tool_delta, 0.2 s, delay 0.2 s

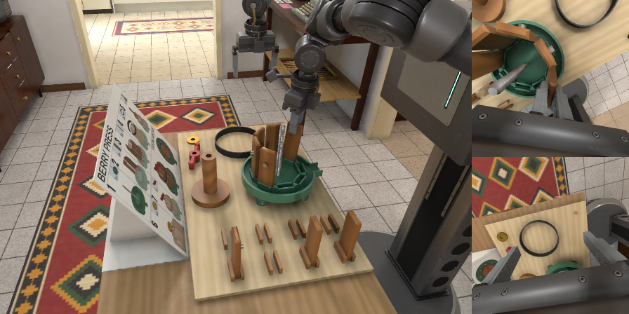R 63 440 1044, 0 100 0, 98 0 19, 110. L 164 496 802, -6 100 4, 56 0 83, 11. Base. Camera 672, 1 60 80, 100 -1 0

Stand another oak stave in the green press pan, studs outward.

R500500500 L501500507500495500489 B500500500
